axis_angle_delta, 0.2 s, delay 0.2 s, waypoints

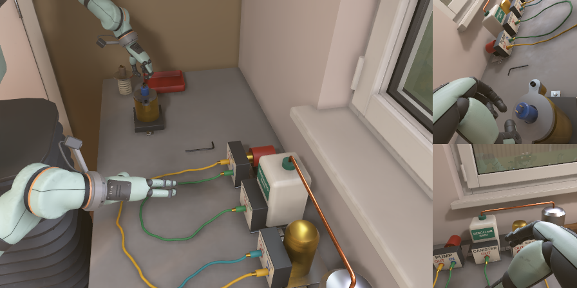R 383 -240 245, 36 70 -62, 89 -45 2, 81, tips 13 -10 103, 18 89 104, 3 90 105. L 390 340 160, -1 1 -100, -74 67 1, 7, tips 15 -26 91, 15 -54 91, 5 -37 62. Base. Camera 404 -759 751, 16 76 -63, 98 -20 1

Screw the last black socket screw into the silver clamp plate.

right position: 0.0 0.0 0.0; rotation: 0.90 -0.43 -0.08 0.1
left position: 0.0 0.8 -0.1; rotation: -0.03 -0.01 1.00 16.5; gripper: 0.7; thumb: 0.0 -0.1 0.0; index: 0.0 0.0 0.0; middle: 0.0 0.1 0.0
base: 0.0 0.0 0.0
